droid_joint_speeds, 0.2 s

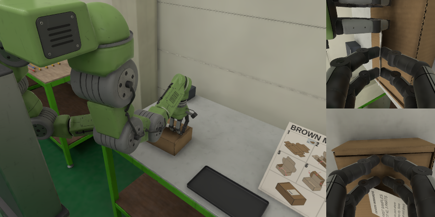R joints -12 8 41 50 42 -122 -125, 554 -95 890, 1 0 -100, -100 1 -1, 1, tips 18 -8 146, 18 9 147, -18 10 146, -18 -9 146. L joints -48 -30 43 83 -24 -71 76, 489 -25 936, 83 -1 -56, -56 1 -83, 0, tips 18 5 145, 18 -6 145, -18 -6 145, -18 5 145. Torso joints 791. Base. Camera -230 -596 1614, 67 51 -54, 61 -79 0

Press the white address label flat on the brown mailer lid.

[0.00, 0.00, 0.00, 0.00, 0.00, 0.00, 0.00, 0.94, 0.000, 0.000, 0.000, 0.000, 0.000, 0.000, 0.000, 0.000, 0.000, 0.000, -0.008, 0.001, -0.01, -0.01, -0.04, 0.06, -0.20, 0.13, 0.07, 1.00, 0.000, 0.000, 0.000, 0.000, 0.000, 0.000, 0.000, 0.000, 0.000, 0.000, 0.000, 0.000, 0.000, 0.000, 0.000, 0.00]
